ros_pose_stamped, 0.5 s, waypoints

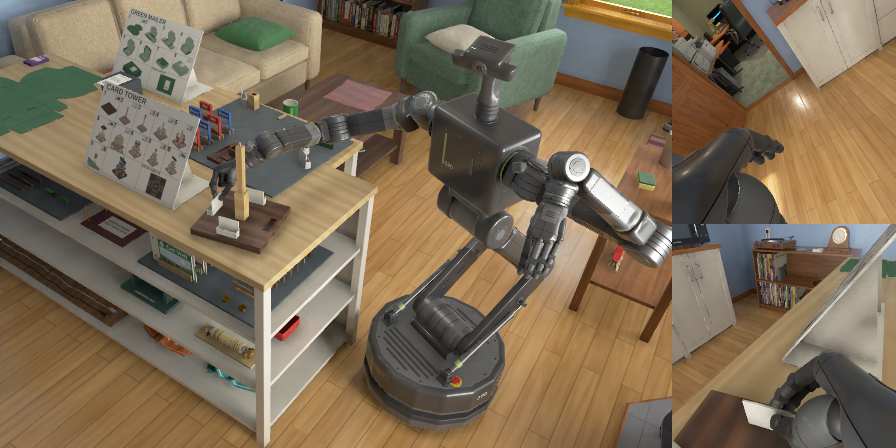R 674 -416 72, 50 34 -80, 58 -82 2, 0, tips 15 40 124, 24 53 125, 7 53 125, -10 42 56, -22 42 51. L 277 428 293, 0 0 -100, -86 -50 0, 96, tips 15 12 123, 21 -106 124, 4 -106 125, -13 -107 122, -28 -104 102. Base. Camera 1300 1058 1183, -47 -64 -60, -83 55 7
right_pose: {position: {x: 0.6743, y: -0.4163, z: 0.0725}, orientation: {x: -0.902, y: -0.289, z: -0.307, w: 0.089}}
right_gripper: {position: 0.0000}
right_thumb: {thumb_x: 0.0147, thumb_y: 0.0396, thumb_z: 0.1243}
right_index: {index_x: 0.0235, index_y: 0.0531, index_z: 0.1254}
right_middle: {middle_x: 0.0066, middle_y: 0.0533, middle_z: 0.1250}
right_ring: {ring_x: -0.0104, ring_y: 0.0420, ring_z: 0.0562}
right_little: {little_x: -0.0219, little_y: 0.0417, little_z: 0.0513}
left_pose: {position: {x: 0.2767, y: 0.4285, z: 0.2934}, orientation: {x: 0.867, y: -0.498, z: 0.002, w: 0.001}}
left_gripper: {position: 0.0960}
left_thumb: {thumb_x: 0.0150, thumb_y: 0.0120, thumb_z: 0.1231}
left_index: {index_x: 0.0211, index_y: -0.1057, index_z: 0.1242}
left_middle: {middle_x: 0.0040, middle_y: -0.1062, middle_z: 0.1253}
left_ring: {ring_x: -0.0126, ring_y: -0.1069, ring_z: 0.1215}
left_little: {little_x: -0.0281, little_y: -0.1044, little_z: 0.1022}
base: {forward: 0.0000, left: 0.0000, turn_left: 0.000}

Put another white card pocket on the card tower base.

right_pose: {position: {x: 0.6743, y: -0.4164, z: 0.0727}, orientation: {x: -0.902, y: -0.289, z: -0.307, w: 0.089}}
right_gripper: {position: 0.0053}
right_thumb: {thumb_x: 0.0146, thumb_y: 0.0358, thumb_z: 0.1245}
right_index: {index_x: 0.0230, index_y: 0.0562, index_z: 0.1254}
right_middle: {middle_x: 0.0066, middle_y: 0.0563, middle_z: 0.1253}
right_ring: {ring_x: -0.0106, ring_y: 0.0423, ring_z: 0.0559}
right_little: {little_x: -0.0212, little_y: 0.0408, little_z: 0.0519}
left_pose: {position: {x: 0.2769, y: 0.4286, z: 0.2934}, orientation: {x: 0.867, y: -0.498, z: 0.002, w: 0.001}}
base: {forward: -0.0002, left: -0.0001, turn_left: 0.000}
